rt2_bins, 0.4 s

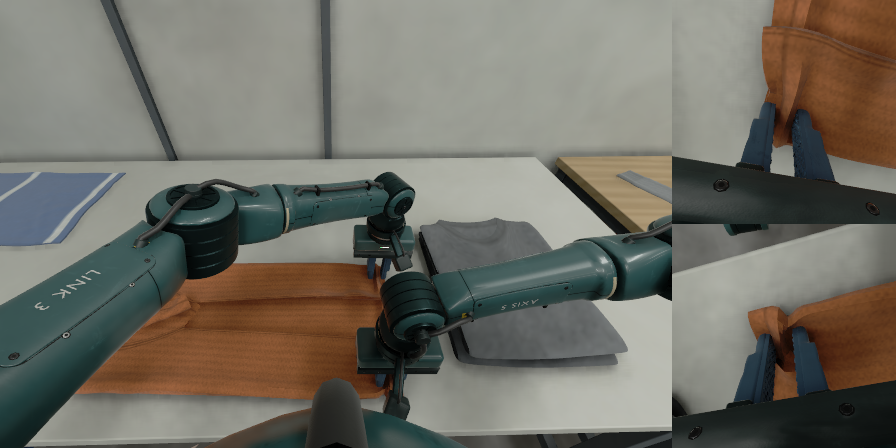R 297 -84 837, 0 1 -100, -1 100 1, 17. L 510 -87 838, 2 2 -100, 1 100 2, 16. Base. Head 0 42. Camera 112 0 1337, 74 0 -67, 0 -100 0

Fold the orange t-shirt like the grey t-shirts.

0 127 131 128 128 129 128 237 128 131 128 127 128 128 238 128 128 128 128 128
